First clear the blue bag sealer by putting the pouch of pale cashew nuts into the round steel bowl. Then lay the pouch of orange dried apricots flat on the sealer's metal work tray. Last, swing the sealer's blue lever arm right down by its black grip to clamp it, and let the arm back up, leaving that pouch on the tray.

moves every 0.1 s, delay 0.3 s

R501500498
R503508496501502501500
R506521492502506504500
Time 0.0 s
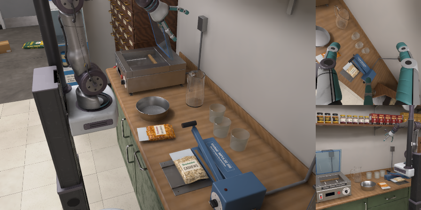C534 R514582520564568535564476427119t500431623i559534623m441534623e427545472

R509536488503510507500
R512548484504513508500
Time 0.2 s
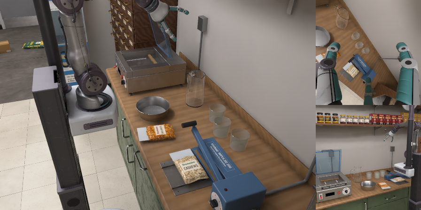C534 R514583519565568535564476427119t500431623i559534623m441534623e427545472

R513553481505515508500
R512554479505516508500
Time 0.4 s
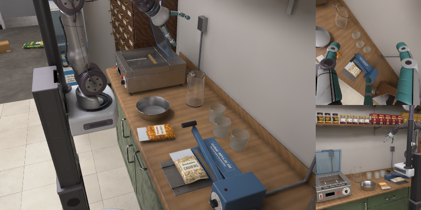C534 R516589518564570532561480423119t500431623i559534623m441534623e428545472

R511555478505516508500
R510555477505516507500
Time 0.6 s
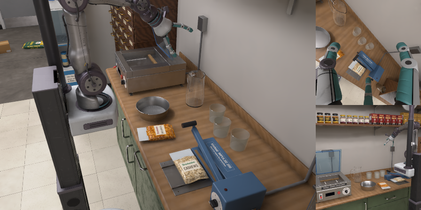C534 R518600514563573528553487417119t500431623i559534623m441534623e431545474

R509554476505516507500
R508554476505516506500
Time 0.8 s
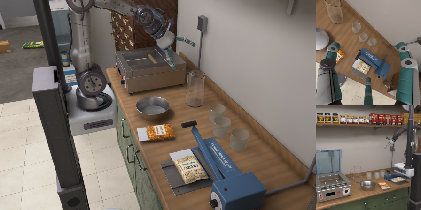C534 R520612510561575524544493410119t500431623i559534623m441534623e435545476

R507554476506516505500
R506554476506516505500
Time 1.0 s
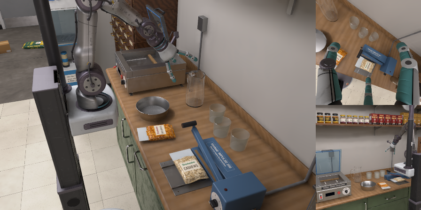C534 R522624505560578520533499406119t500431623i559534623m441534623e442545478

R505554475506516505500
R504554475506516504500
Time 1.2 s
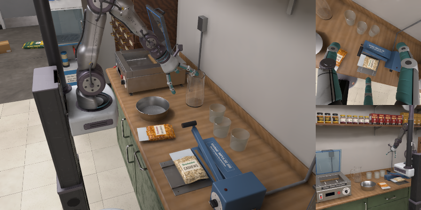C534 R523636501558580516521504402119t500431623i559534623m441534623e451547480

R503554475506516503500
R502554475506517503500
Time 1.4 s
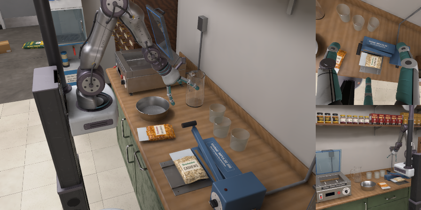C534 R524648496557581513509509401119t500431623i559534623m441534623e462550482

R500554475506517502500
R499554475506516502500
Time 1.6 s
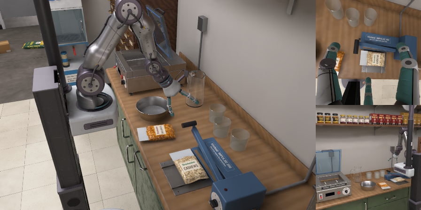C534 R525657492556582510499513401119t500431623i559534623m441534623e473556483

R498553475506516501500
R496552476506516501500
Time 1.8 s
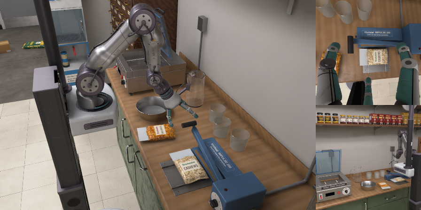C534 R525672486555583506483518403119t500431623i559534623m441534623e485565482

R496543481505513501500
R497530486503509500500
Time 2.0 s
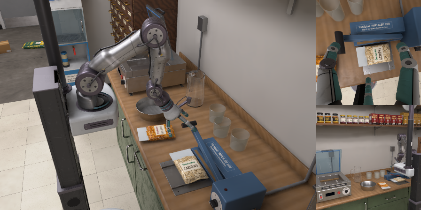C534 R525684481554584503471522407119t500431623i559534623m441534623e495576480

R498517491502505500500
R498506496501502500500
